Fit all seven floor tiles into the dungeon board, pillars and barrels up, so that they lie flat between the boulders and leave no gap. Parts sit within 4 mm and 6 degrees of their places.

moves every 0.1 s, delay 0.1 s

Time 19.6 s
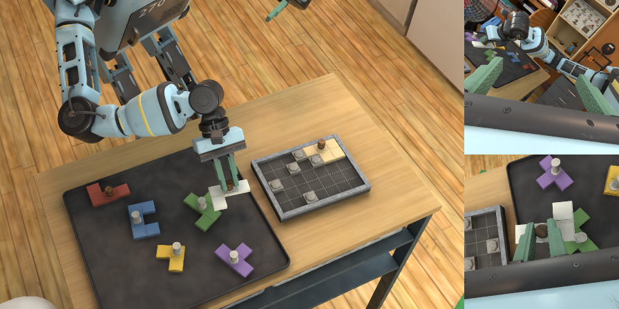C553 R503771431525577442408500460018e414752463 L511719530442507419423463552110e555775621

R537499536501496500500e530485502
R537499536501495500500e531489506
R537499536500495499500e532490508
R534503533500496499500e530490508
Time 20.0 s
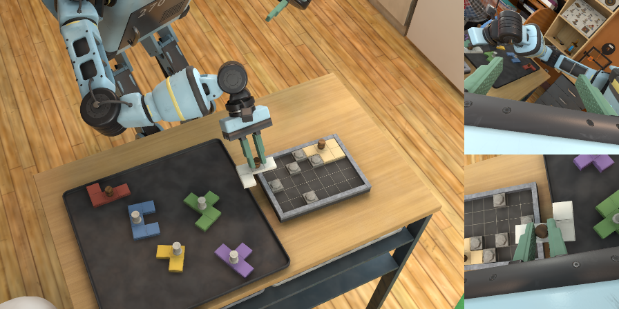C553 R519771447529578444411500454018e427747465 L511719530442507419423464552110e555774621

R530504528500496500500e526494510
R521505520500497500500e519500509
R512505513500498500500
R506503506
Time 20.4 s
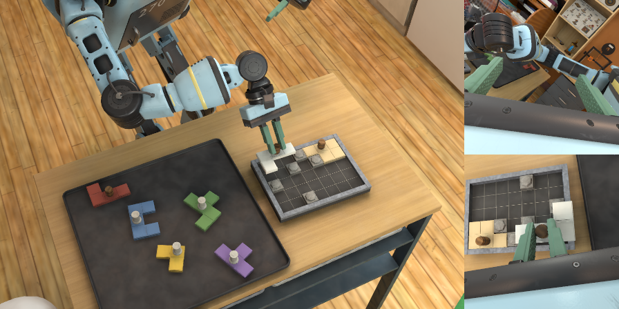C553 R530773458532577445413500450018e438745469 L511719530442507419423463552110e555774621

R502500501
hold
hold
R500503500
R500506500
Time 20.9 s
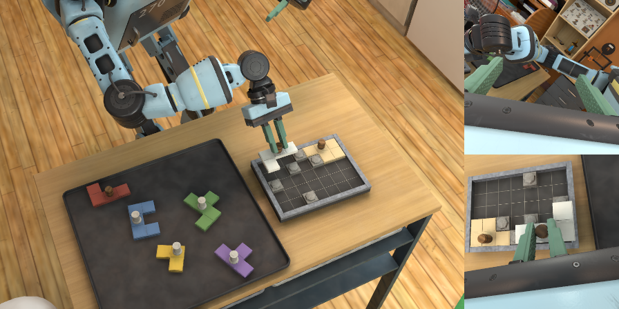C553 R531774459532577446414500449018e440745470 L511719530442507419423463552110e555775621

R499511500
R499515500
R500516500
R500513500
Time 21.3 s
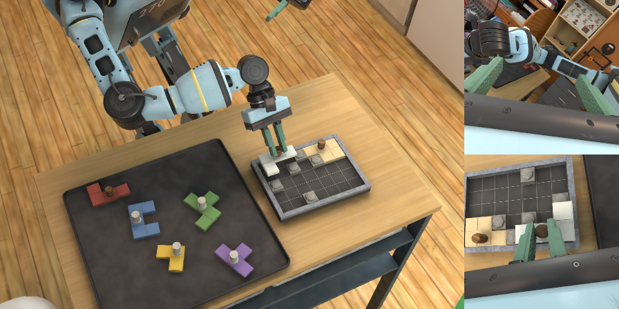C553 R531778459532577446414501449018e439747470 L511719530442507419423463552110e555775621

R500508500
R500505500
hold
hold
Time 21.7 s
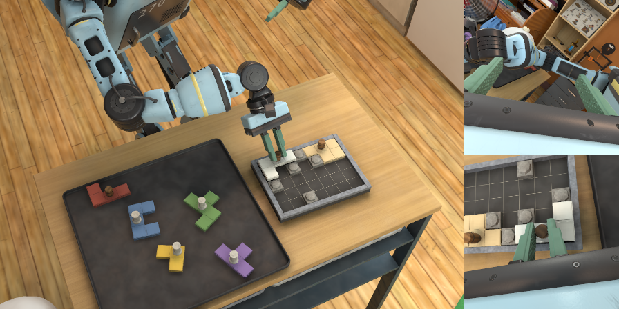C553 R531782459532577446414500449018e439749471 L511719530442507419423463552110e555775621

hold
R500500501
R500501501
hold
R500501500
R500502500
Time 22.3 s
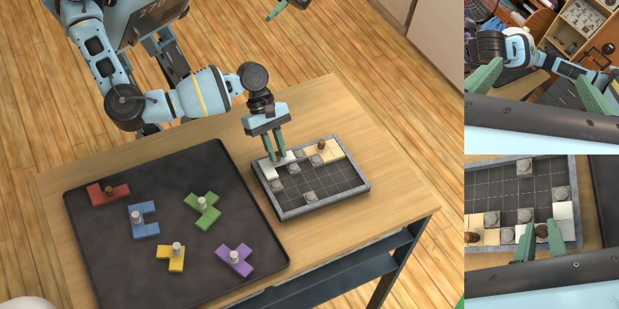C553 R531783459532577446414501449018e439750471 L511719530442507419423463552110e555775621

R500503500
R500503500
R500503500
R499504500
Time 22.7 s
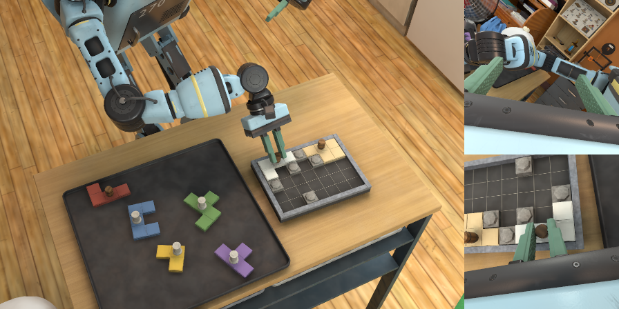C553 R531784459532578446414501449018e438750471 L511719530442507419423463552110e555775621

R499504501
R499503500
hold
R500501500
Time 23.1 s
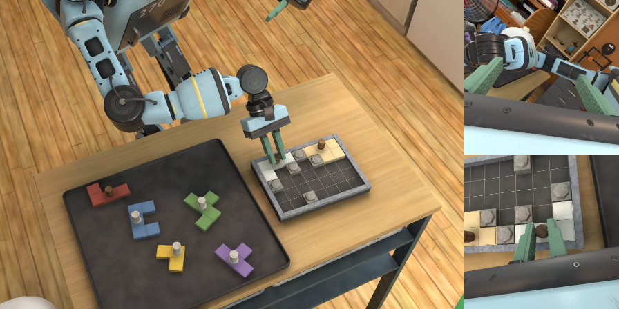C553 R531785459532577446414500449018e438751471 L511719530442507419423463552110e555775621

hold
hold
R500501500500500500510
hold
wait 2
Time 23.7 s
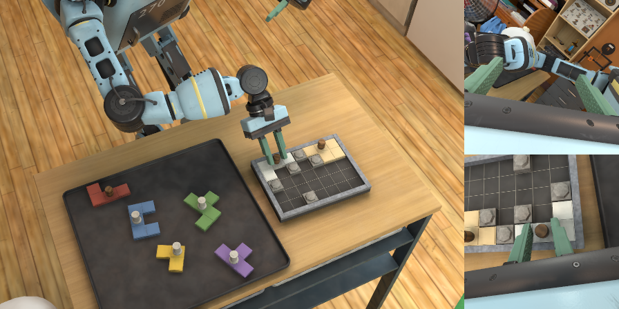C553 R531786459532577446414500449028e438751471 L511719530442507419423463552110e555775621

R500495500
R500487500
R498477500
R495469499500501500500
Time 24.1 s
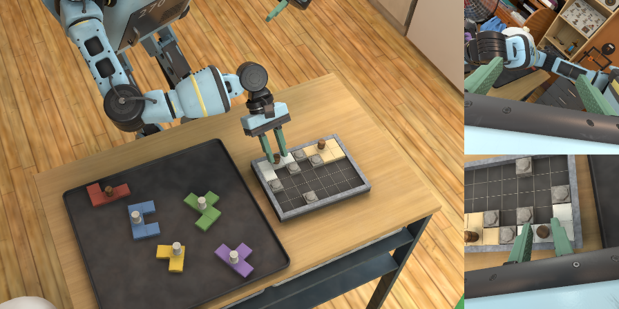C553 R530782459532577446414500449028e438750471 L511719530442507419423463552110e555775621

R483472496500504500503e491481489
R465484491500509500500e478481484
R452495488501513500500e468486483
R447501487501514500500e464485483
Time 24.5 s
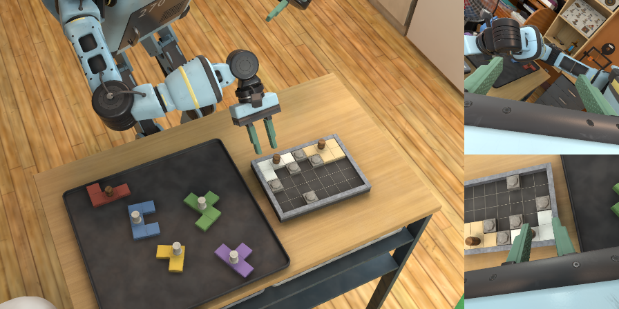C553 R520772456528577443410501457031e434743466 L511719530442507419423463552110e555774621

R447503488501515501504e465483485
R448504488501515501500e466486488
R448503488501514500500e464491491
R447504488501514501500e464490493
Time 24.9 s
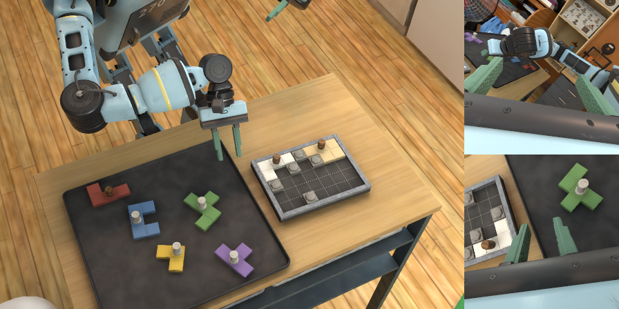C553 R497773451515578439403501478035e418736460 L511719530442507419423463552110e555775621

R447503488501515501505e464490495
R448503489501515501500e463494497
R448503489501514500500
R447503489501514500500
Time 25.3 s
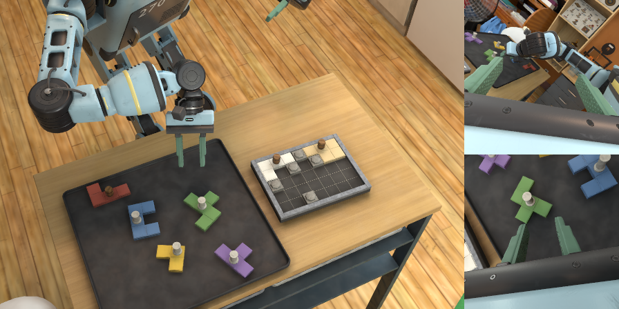C553 R474774446501579438400501499040e402733457 L511719530442507419423463552110e555775621

R448503489501514501505
R449503489501514501500
R449503489500514500500
R448503489500515500500
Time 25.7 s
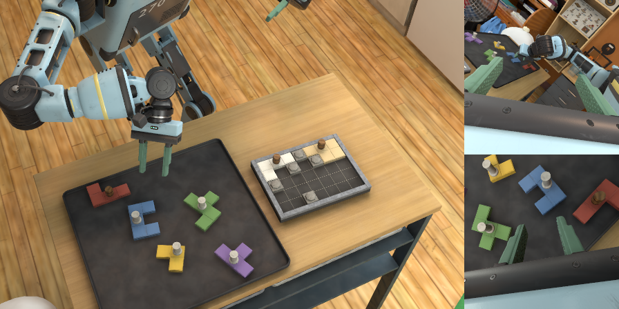C553 R451775441488579440402500520045e384733459 L511719530442507419423463552110e555775621

R450503490501514500504
R454502491501513501500
R464502493501510501500
R476502495500506500500
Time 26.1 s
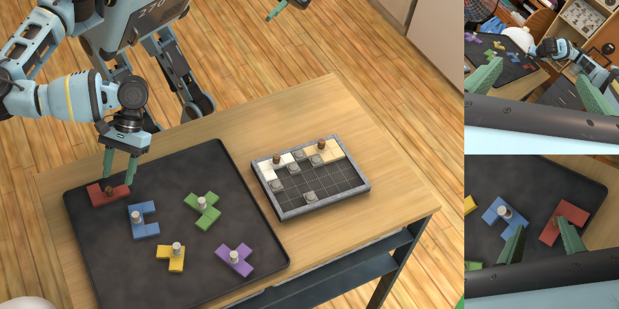C553 R431777436476580444408500539049e368730464 L511719530442507419423463552110e555775621

R487500497500503500500
hold
R499500500500501500500
hold
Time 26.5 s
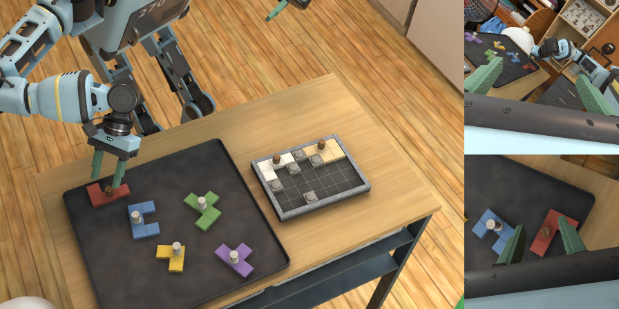C553 R426777435474580446410500543049e363729466 L511719530442507419423463552110e555775621

hold
R500507500500500500492
R500514499500500500485
R499521499e501502500
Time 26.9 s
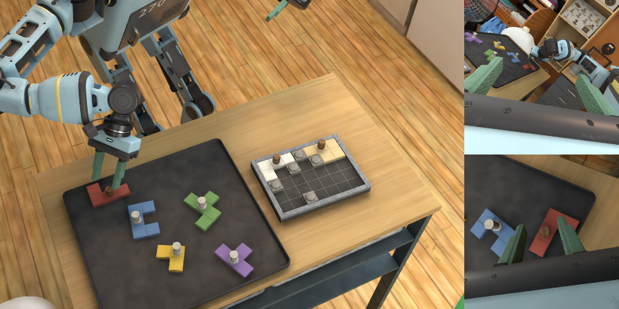C553 R426779435474580446410500544039e363729466 L511719530442507419423463552110e555774621

R499524499e501503500
R500519499e502502499
R500513500e500504500
R500505500e501501500
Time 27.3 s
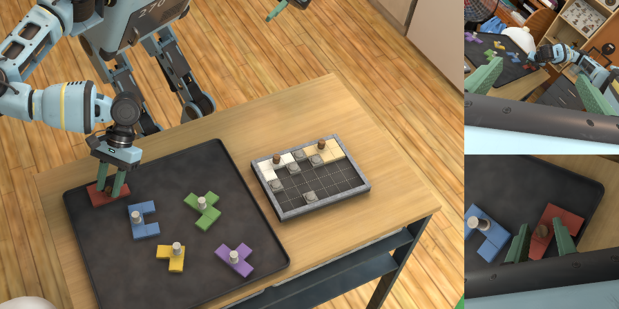C553 R425788435474580446410500544034e364731466 L511719530442507419423463552110e555775621

hold
hold
R500500500500500500466
hold
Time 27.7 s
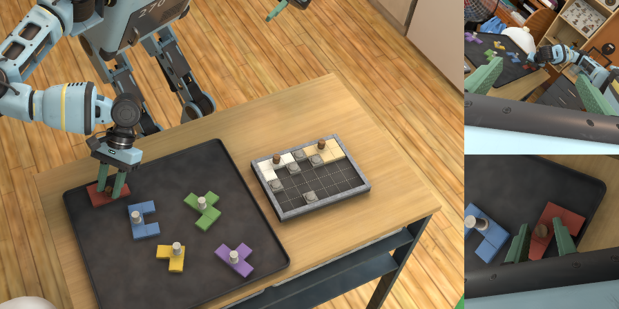C553 R425788435474580446410500544034e364731466 L511719530442507419423463552110e555775621

hold
hold
R500498500
R500491500
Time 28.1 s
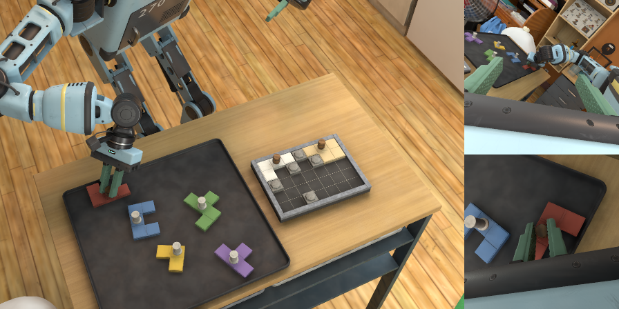C553 R425788435474580446410500544018e364731466 L511719530442507419423463552110e555774621

R500483500
R500474501
R500468501
R500473500
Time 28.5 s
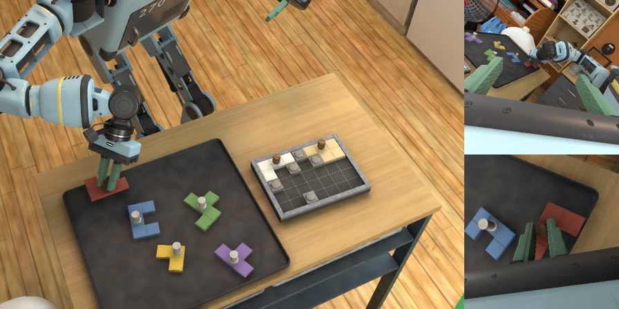C553 R425780435474580446410500543018e363729466 L511719530442507419423463552110e555775621

R500484500
R500493500
hold
hold
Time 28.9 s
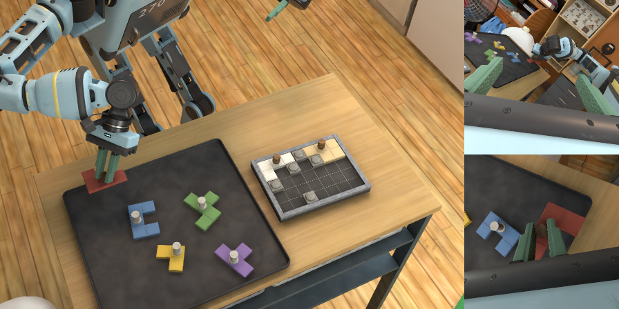C553 R425773435474580446410500544018e363727466 L511719530442507419423463552110e555775621

hold
R510500500500496500500
R523499501500492500500
R539499503500487500500
R550499504500483500500
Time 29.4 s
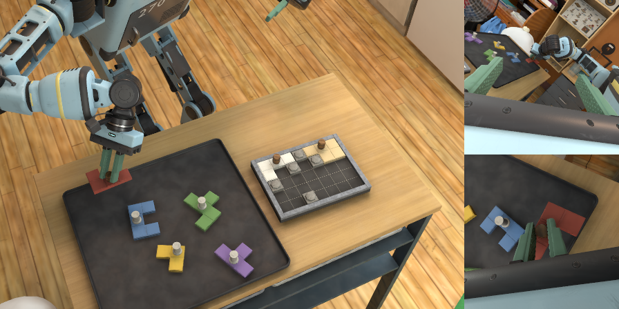C553 R430773435477580444408500538018e366728464 L511719530442507419423463552110e555775621

R556499505500481500500
R556498505500481500500e536503489
R556498505500481500500e536501491
R555498506500481499500e535503494
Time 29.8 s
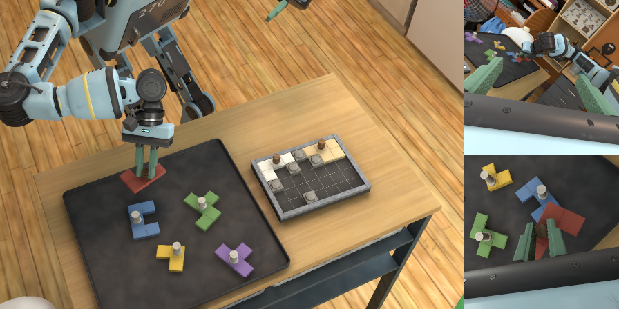C553 R453773438492580440401499512018e381731459 L511719530442507419423463552110e555775621

R555499506500481499500e533501495
R555500506500481499500
R556499506500481500500
R555498506499481500500
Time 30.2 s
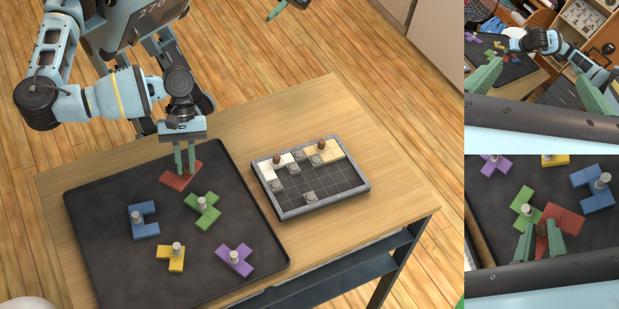C553 R477773440510580441401500484018e396731457 L511719530442507419423463552110e555775621

R555498507500481499500
R555498507500481499500
R555498507500481499500
R556499507500481499500e534497506
